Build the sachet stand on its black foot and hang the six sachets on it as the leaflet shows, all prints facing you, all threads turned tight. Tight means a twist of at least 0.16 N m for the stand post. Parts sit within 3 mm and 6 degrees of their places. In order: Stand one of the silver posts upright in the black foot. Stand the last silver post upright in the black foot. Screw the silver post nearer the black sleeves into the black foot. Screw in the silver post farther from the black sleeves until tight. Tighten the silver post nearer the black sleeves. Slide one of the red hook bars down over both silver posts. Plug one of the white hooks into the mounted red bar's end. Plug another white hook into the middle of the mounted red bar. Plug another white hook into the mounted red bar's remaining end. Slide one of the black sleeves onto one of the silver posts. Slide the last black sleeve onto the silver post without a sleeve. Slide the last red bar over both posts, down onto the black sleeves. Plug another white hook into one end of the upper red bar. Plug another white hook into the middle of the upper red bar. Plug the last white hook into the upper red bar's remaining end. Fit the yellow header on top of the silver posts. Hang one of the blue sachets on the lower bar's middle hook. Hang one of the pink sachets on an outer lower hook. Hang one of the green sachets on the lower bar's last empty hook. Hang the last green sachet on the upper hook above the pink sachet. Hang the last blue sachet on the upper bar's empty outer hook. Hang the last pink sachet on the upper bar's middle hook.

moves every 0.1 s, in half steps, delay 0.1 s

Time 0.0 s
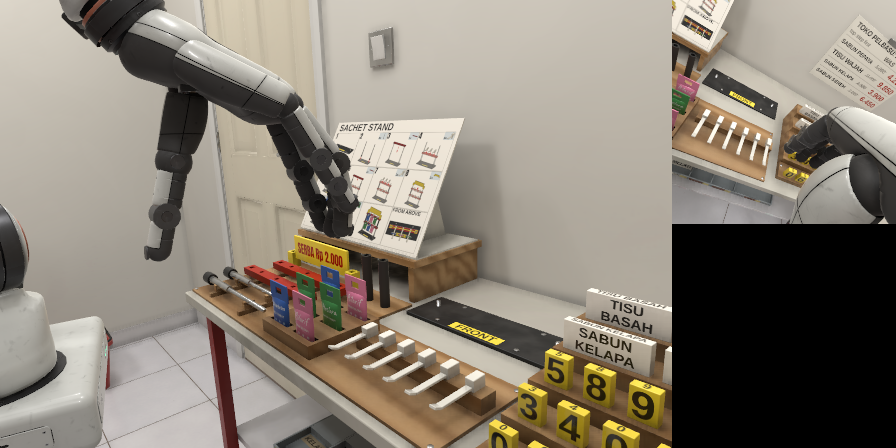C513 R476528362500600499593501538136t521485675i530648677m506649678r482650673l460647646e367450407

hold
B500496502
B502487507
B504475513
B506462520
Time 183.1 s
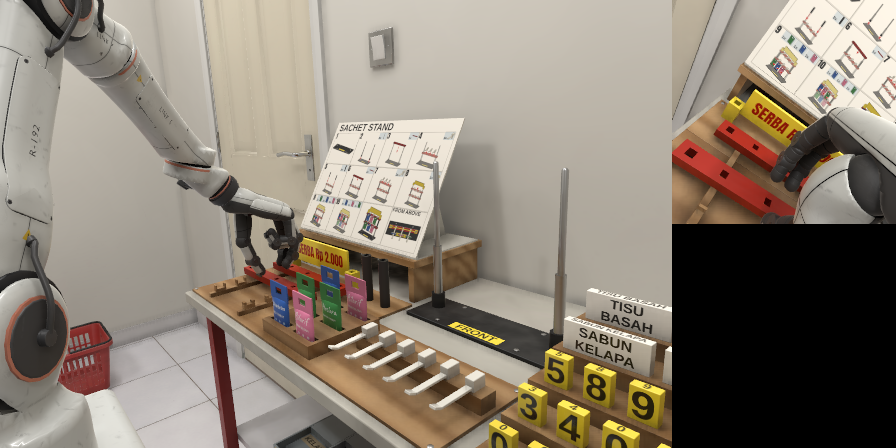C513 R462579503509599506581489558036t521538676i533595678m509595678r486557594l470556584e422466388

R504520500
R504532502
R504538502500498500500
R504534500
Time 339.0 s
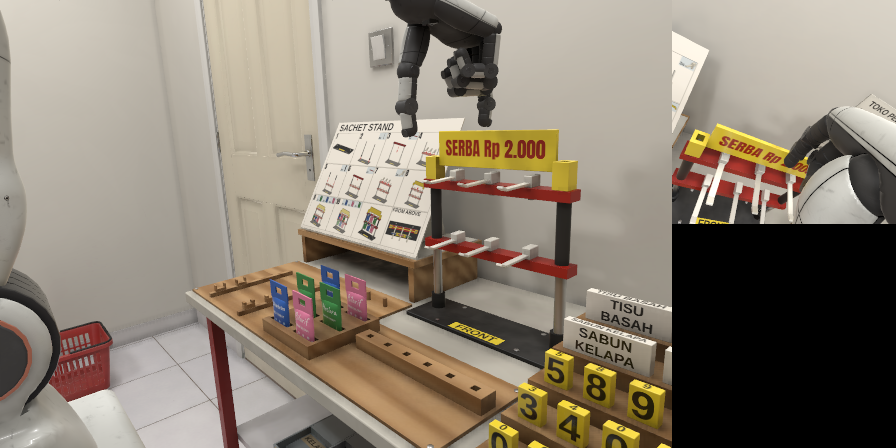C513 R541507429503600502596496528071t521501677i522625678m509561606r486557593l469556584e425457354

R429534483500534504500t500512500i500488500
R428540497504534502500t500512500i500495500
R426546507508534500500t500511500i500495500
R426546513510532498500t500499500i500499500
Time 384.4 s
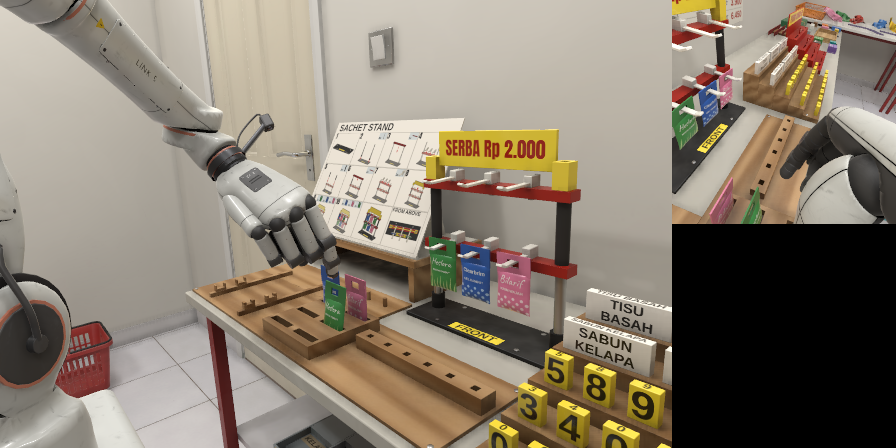C513 R489561436533591524558500419039t521525677i522608678m509562605r486557594l470555584e419457356

R502524498
R500508498
hold
hold
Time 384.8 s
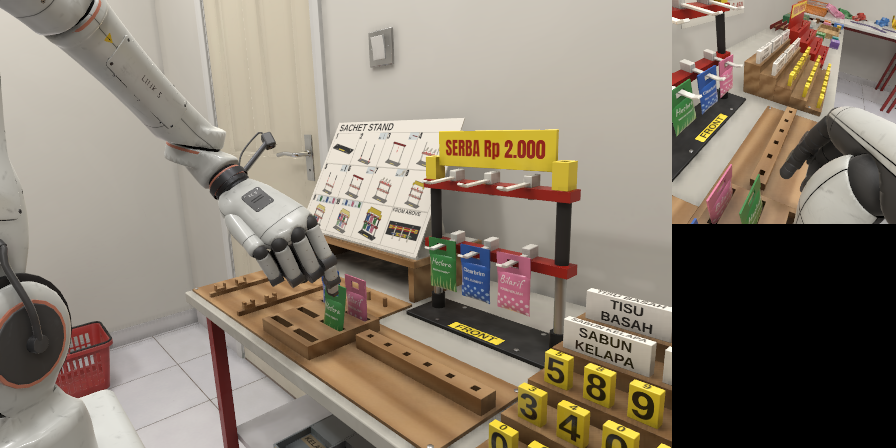C513 R489567436532592524559501419039t521525677i522608678m509562605r486557594l470555584e420457360

R506510502498500506500
R512520506494500512500
R518532511491502516500
R523536513489502516500
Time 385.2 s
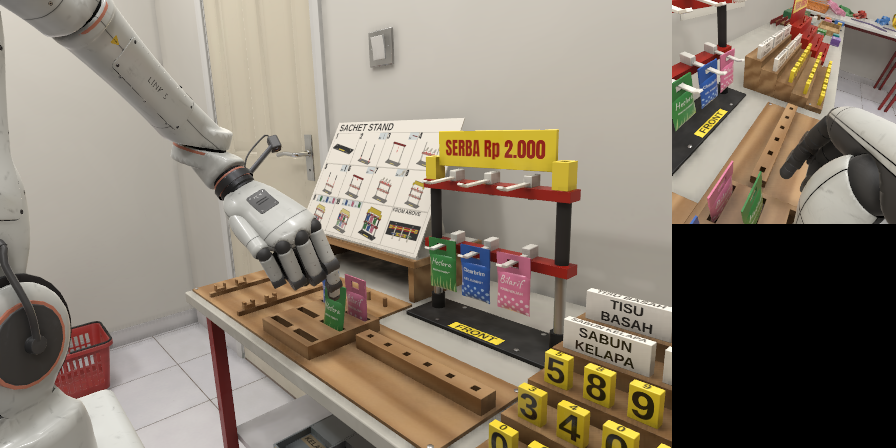C513 R490569436528593522559502419039t521525677i522608678m509562605r486557594l470555584e421458362

R523534513492500512500
R520526511
R514514507500500502500
R510506506
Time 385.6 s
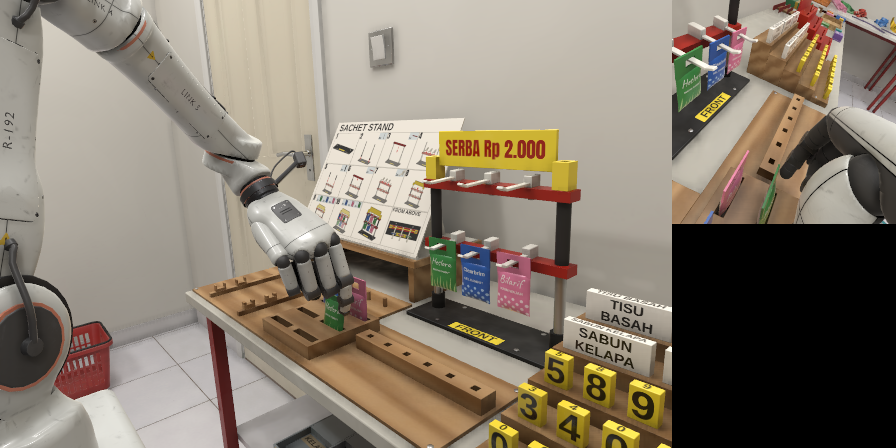C513 R494577439520597516558502418039t521525677i522608678m509562605r486557594l470555584e426460372

hold
R502500500
hold
hold
Rt500504500i499497500
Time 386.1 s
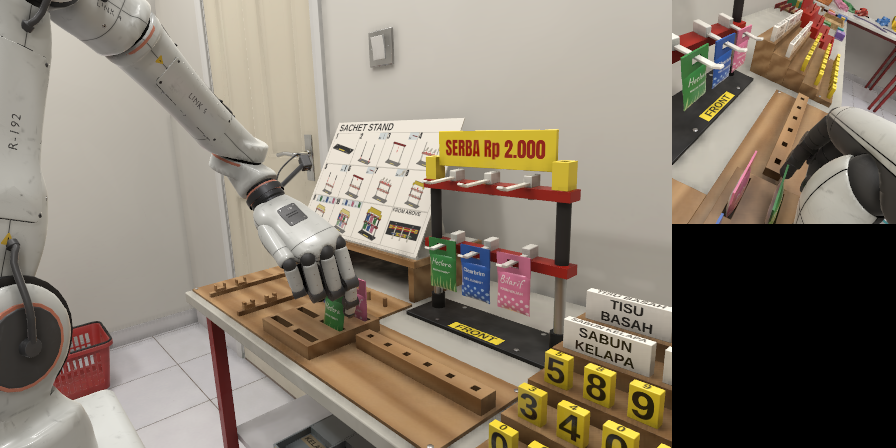C513 R495578440519597516558502418039t521525677i522608678m509562605r486557594l470555584e427461374

Rt500506500i499495500
Ri500495500
Rt500505500i500494500
Rt500502500i500497500
Rt501505499i501494499m500500498r500501497l500500498
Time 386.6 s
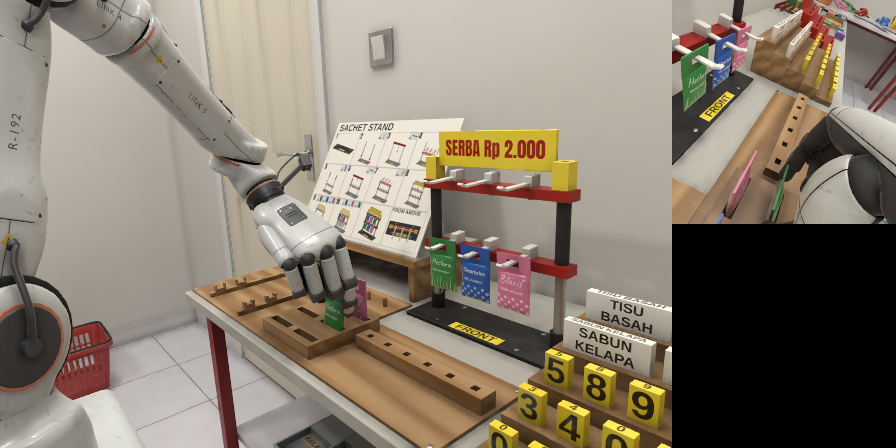C513 R495578440519597516558502418032t521530677i521604678m509562605r486557594l470555584e427461374

Rt501509498i501490498m500500495r500500496l500500496
Rt501509498r500500496l501500496
Rt501510498i501490498m500500495r500500496l501501496
Rm500500496r500500496l501501496
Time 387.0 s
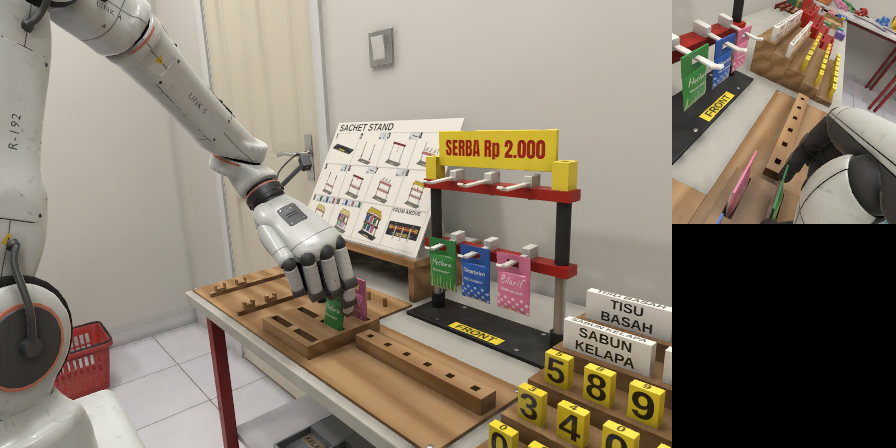C513 R495578440519597516558502418029t522531676i522602678m509562600r486557590l470556580e427461374

R500496498t500509499m500500496r500501496
R500490498m500500496r500501496l500501497
R498480498m500500496r499501496l500501497
R500458498m500500496r499501496l500501497
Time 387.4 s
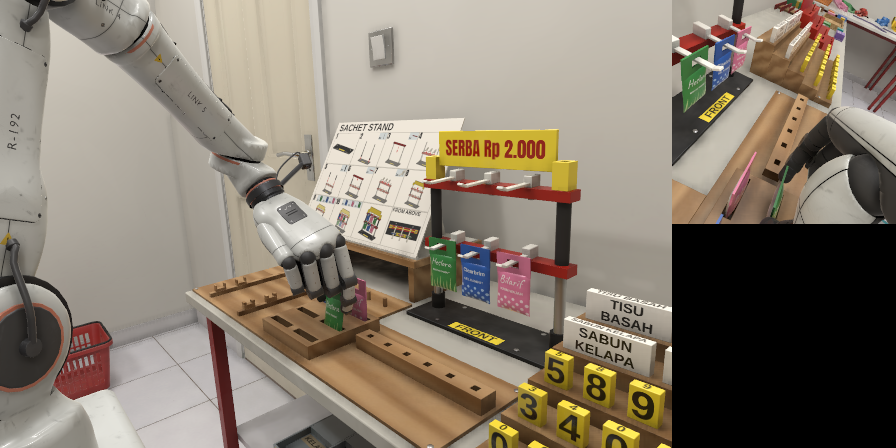C513 R495577440519597516558502418028t521533676i522601678m509562594r486558584l470557576e427461373

R500434498m500501496r499501497l500501497
R504414498
R508404498t501508499i501491499m500502498r500502498l500501499
R518400493
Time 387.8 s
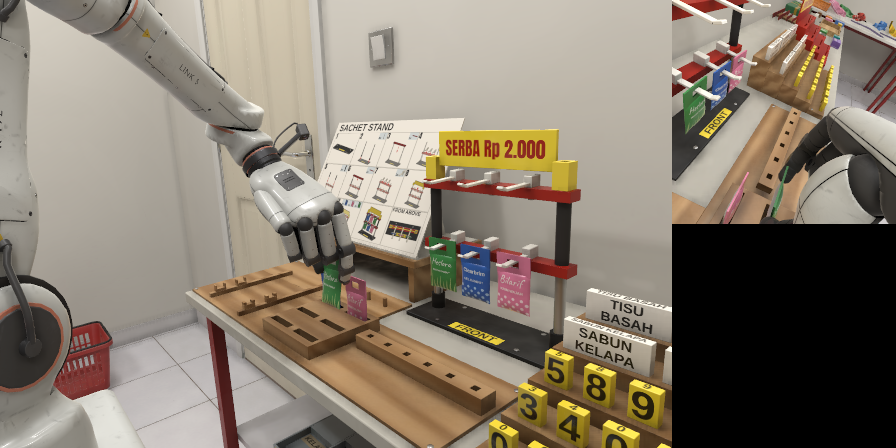C513 R496562440519597517558503418028t521533676i522600678m509563590r486558581l469558573e424459367

R532404487
R551422476500500498500t501509498r499502499
R567446463502500496500
R580464451504502494500
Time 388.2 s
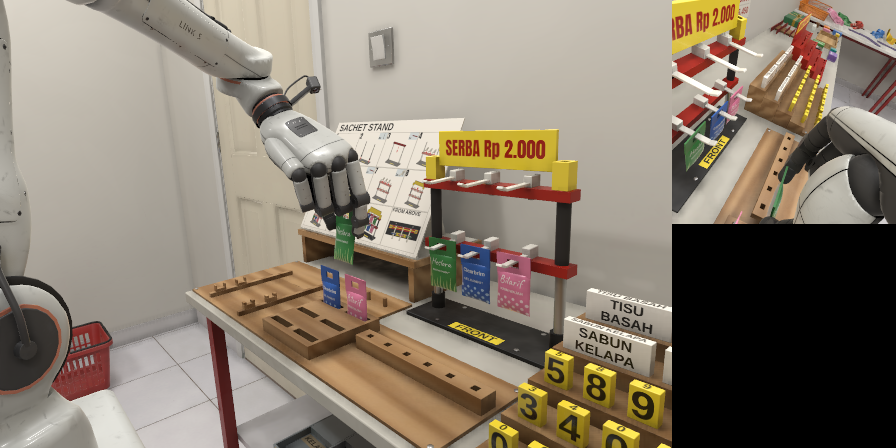C513 R504543437520597517558502419028t522533676i522600678m509564589r485561580l469559572e423458361

R586474441504502492500
R588480437504500490500
R590482435506500490500
R590482437506502490500
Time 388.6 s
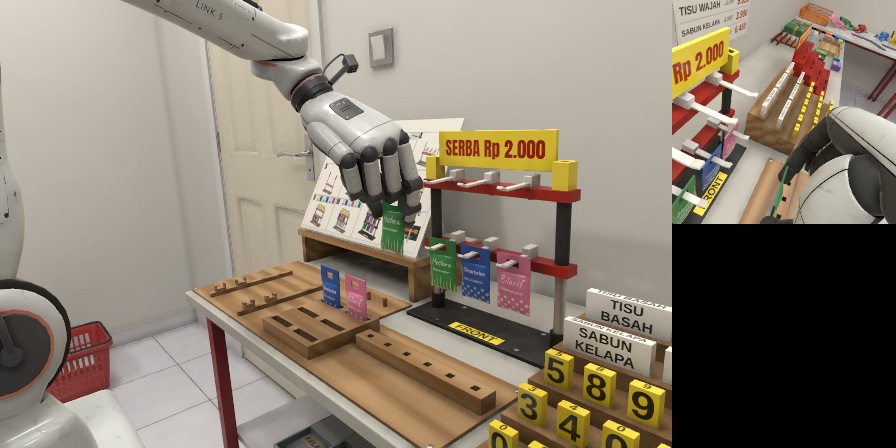C513 R522538425524595520558503419027t522534676i522600678m509564589r485561579l469559572e422457356

R590482439504502490500
R588482443504500490500
R582486451504500492500
R571490471502502492500
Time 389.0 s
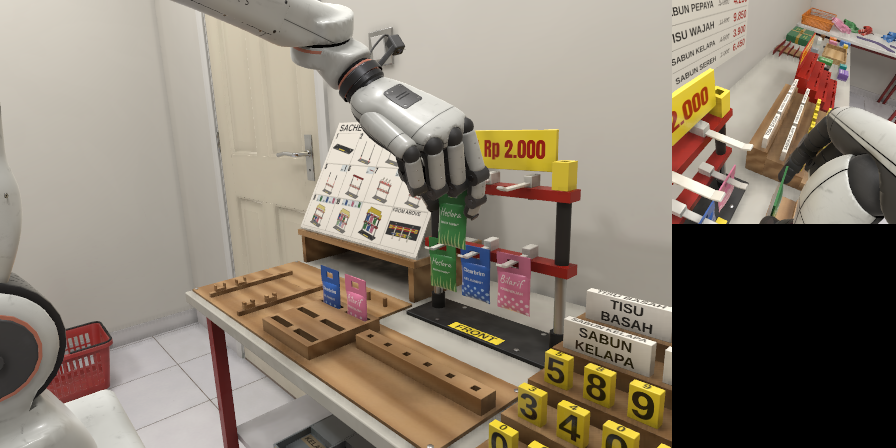C513 R541534413528593524558503419027t522534676i522600678m509564589r485561579l469559572e423457354

R558498494
R538500507
R524502509
R510500506
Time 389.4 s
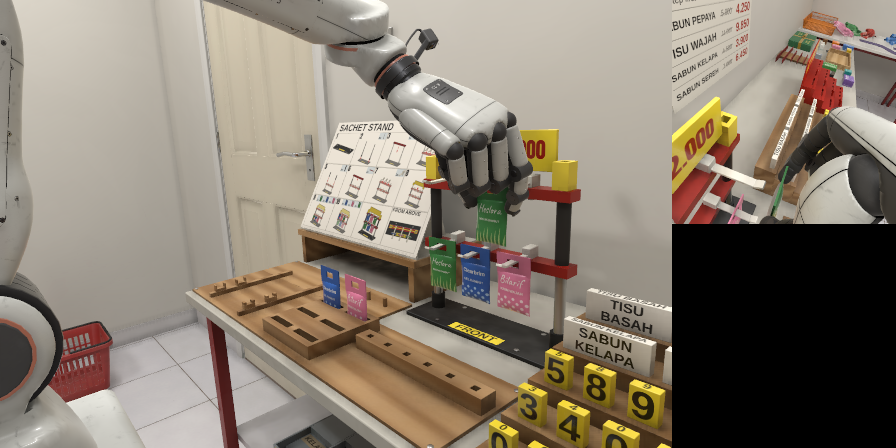C513 R552534411530592524558502418027t522534676i522600678m509564589r485561579l469559572e429458358

R502500502502500498500
hold
hold
R504500504500500498500
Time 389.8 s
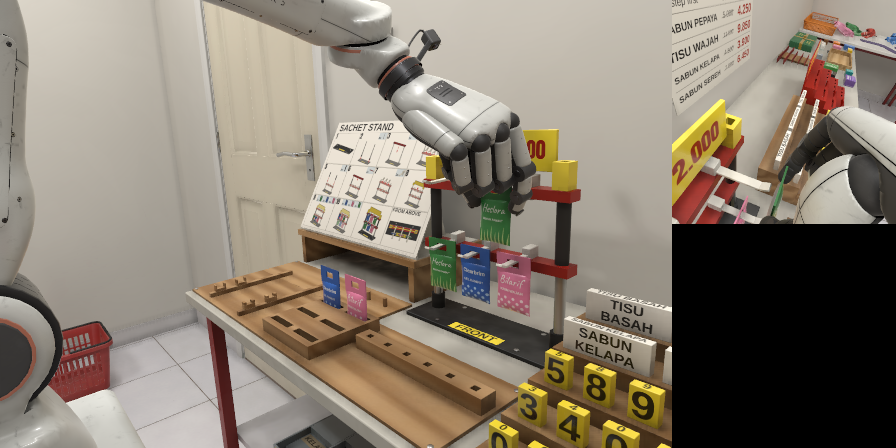C513 R553534412531592524558502418027t522534676i522600678m509564589r485561579l469559572e430458359

R510500508
R519502515
R525504519502500498500
R529504523
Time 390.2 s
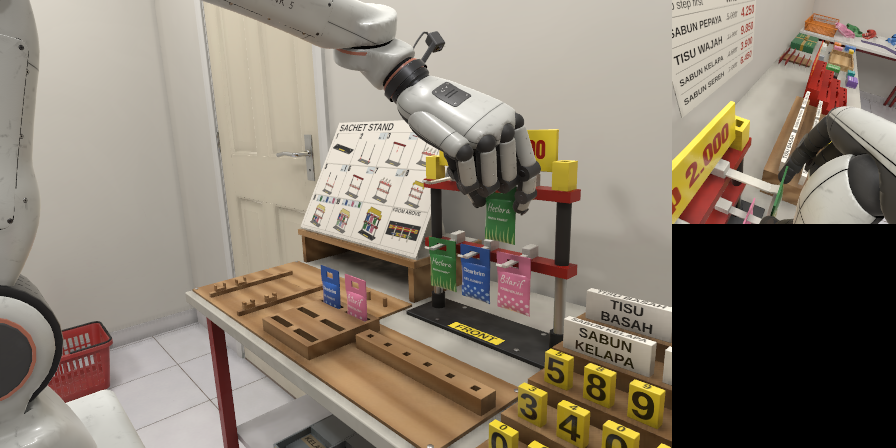C513 R556534415532592524558502418027t522534676i522600678m509564589r485561579l469559572e432459361

R531502523
R523502517
R512502510
R506498502
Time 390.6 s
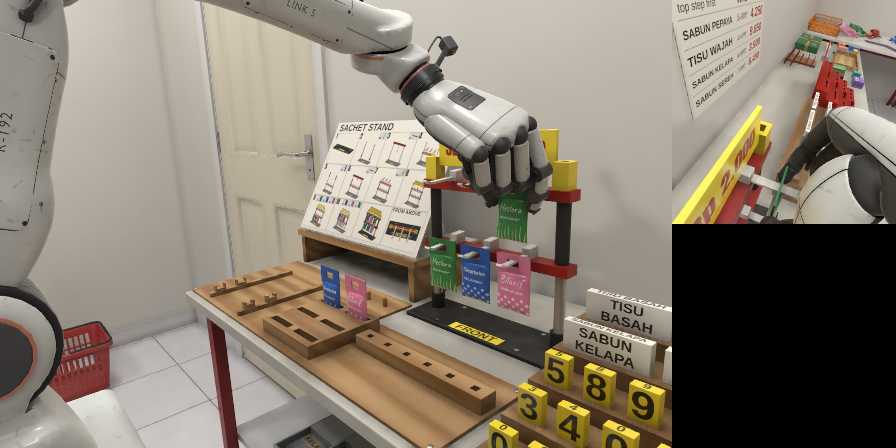C513 R562535419532591525558502418027t522534676i522600678m509564589r485561579l469559572e438461365

hold
R498498498
hold
hold
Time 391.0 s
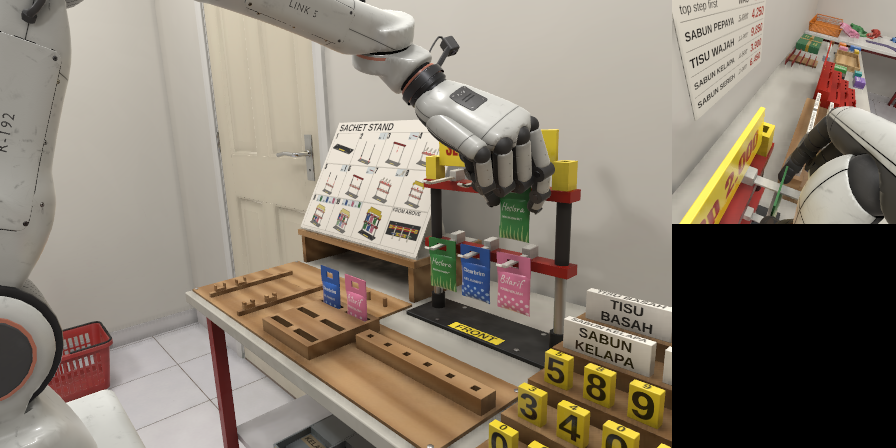C513 R563535420532591525558502418027t522534676i522600678m509564589r485561579l469559572e439461366

hold
Rt500504499i500495499
Rt500499500i500499500
Ri500501500
Rt500499500i500502500
Rt500499500i500502500
Rt500498500i500502500
Rt500494500i500505500m500498506r500497504l501498504
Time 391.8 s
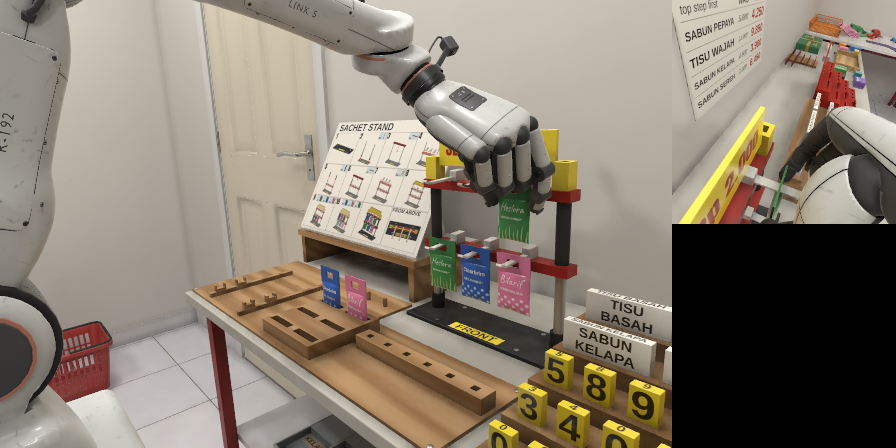C513 R563535420533591525558502418032t521531676i521603678m509564589r485561579l469559572e438461366

Rm500497510r501496505l500498504
Rm500498511r500498508l501498508
Rm500500508r500499505l501499506
Rm500500506r500500503
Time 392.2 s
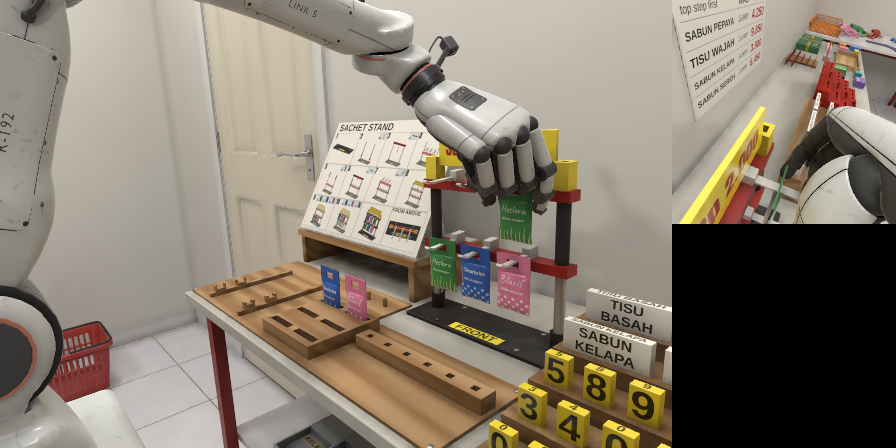C513 R563535420533591525558502418038t521525676i521608678m509561600r486558587l469556579e438461366

Rr500500503l500500502
Rm500500502r500500503l500500503
Rr500500503
Rr500500503
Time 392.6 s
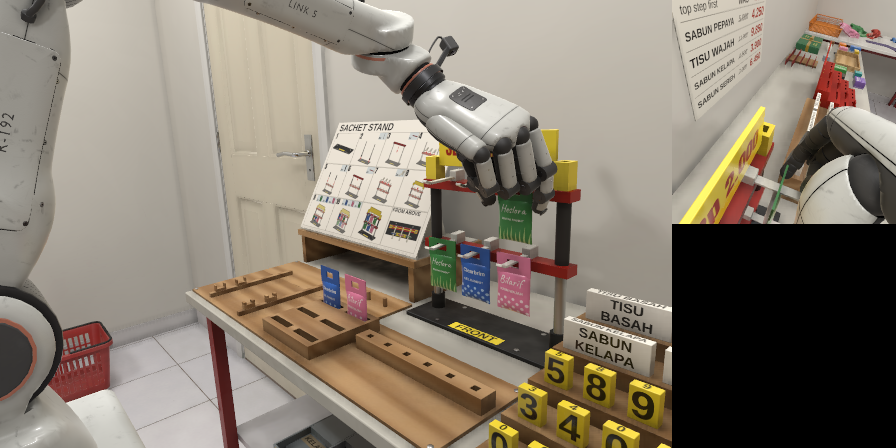C513 R563535420533591525558502418038t521525676i521608678m509562605r486557591l469556583e438461366

R492496492l501499501
R479492485
R459488476
R437484470
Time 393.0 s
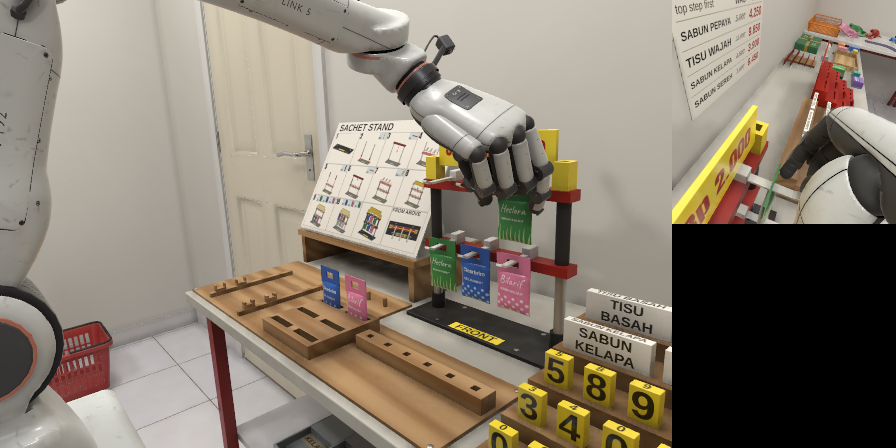C513 R560535418533591525558502418039t521525676i521608678m509562605r486557593l470555585e437460364

R423490483
R416504509
R413520537500500500500
R410528557
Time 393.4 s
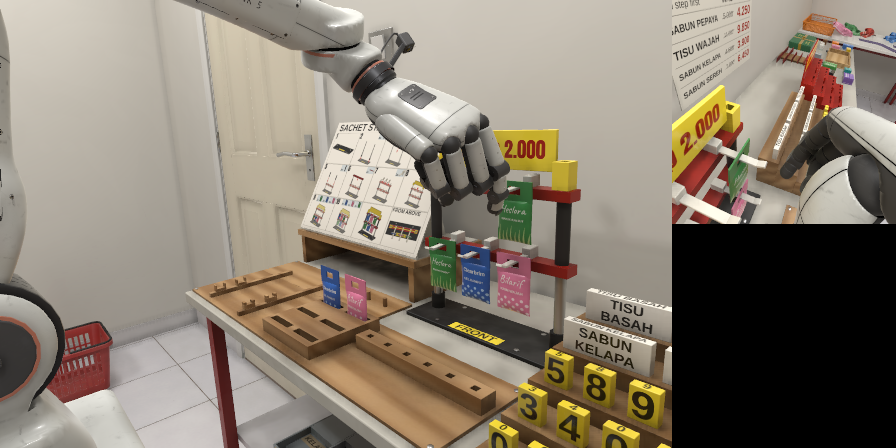C513 R543534417534591525558502418039t521525676i521608678m509562605r486557593l470555585e426457357

R412532565
R412534567500500500500
R414534565
R412532567
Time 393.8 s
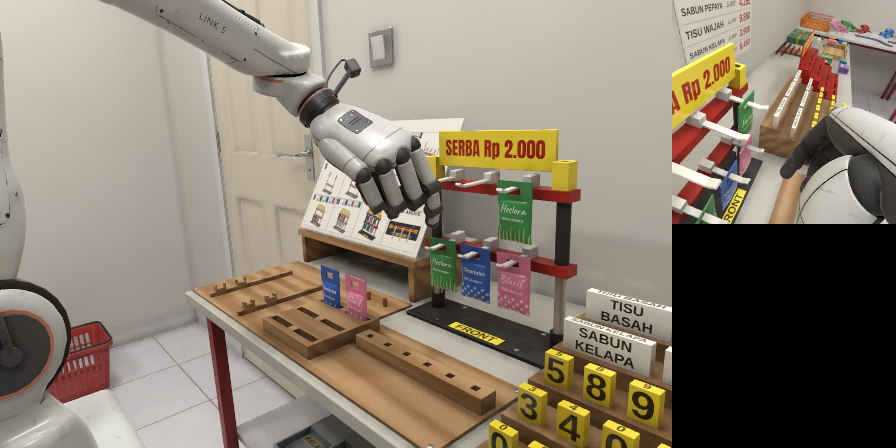C513 R525541431535590525557500418039t521525676i521608678m509562605r486557593l470555585e423457357

R414532567502498502500
R412534567
R412534565
R412532567502498502500
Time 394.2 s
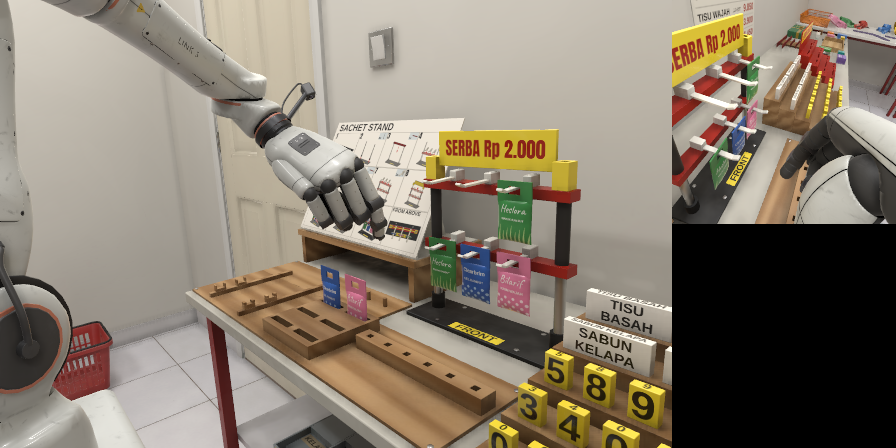C513 R506548445536590526557500418039t521525676i521608678m509562605r486557593l470555585e423458362

R420534561
R432542553502498500500
R451550538
R475558521
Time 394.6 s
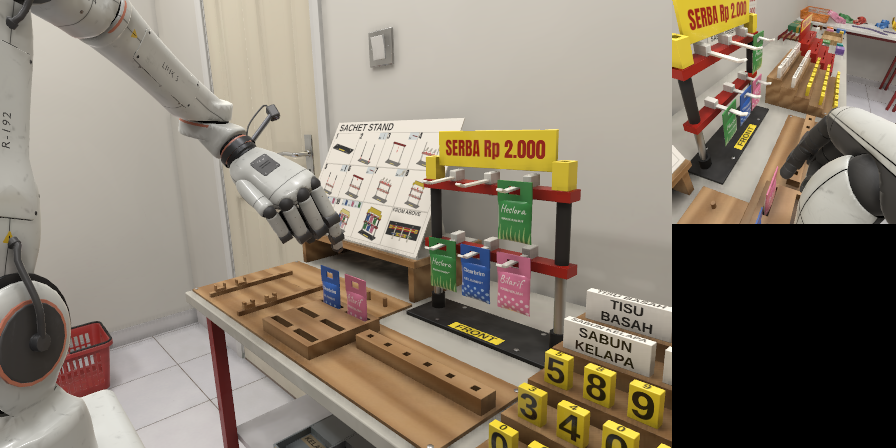C513 R491556457537589526558500418039t521525676i521608678m509562605r486557593l470555585e423460372

R492554508
R500538502
R500520500
hold
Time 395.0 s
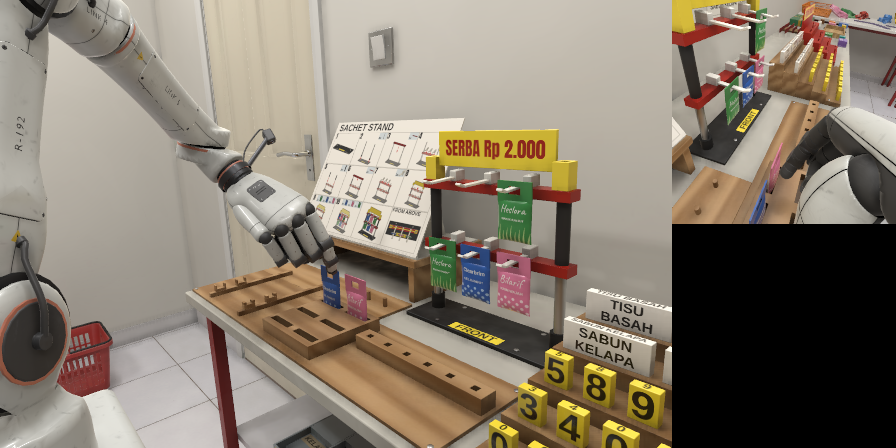C513 R489566459536589527558501419039t521525676i521608678m509562605r486557593l470555585e423462378

R500500498
hold
hold
R502510500
R504522502
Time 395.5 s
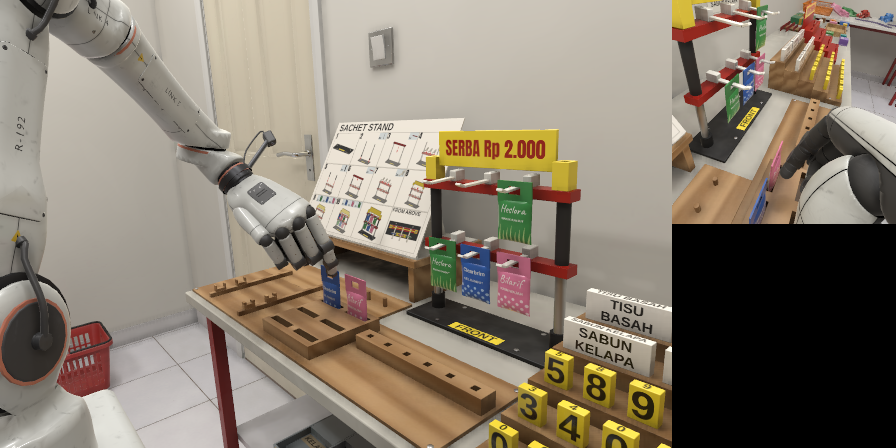C513 R489567460536589527558501419039t521525676i521608678m509562605r486557593l470555585e423462378

R506534504
R510538506502500500500
R514534507
R516524509
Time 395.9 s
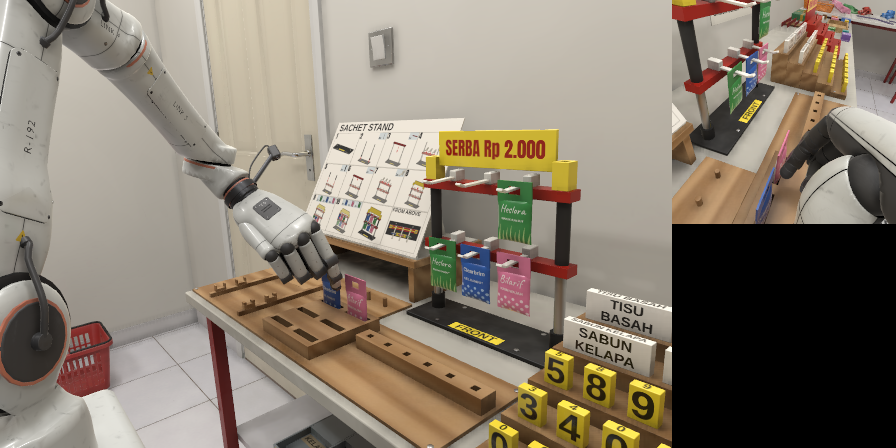C513 R490575461536589527558501419039t521525676i521608678m509562605r486557593l470555585e424464383

R514514507
R510508504
hold
hold
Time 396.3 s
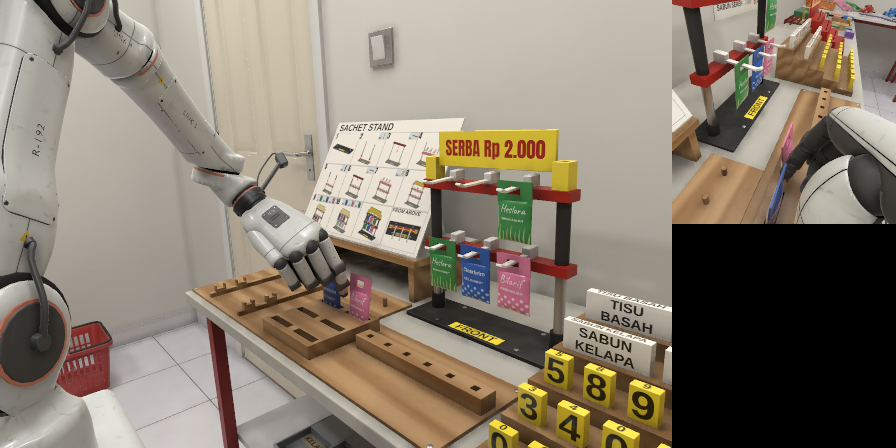C513 R493578463536589527558501419038t521525676i522607678m509562605r486557593l470555585e426466386

R500498498
hold
Rt500503501i500497500
Rt500505501i500495500
Rt500505500i500495500
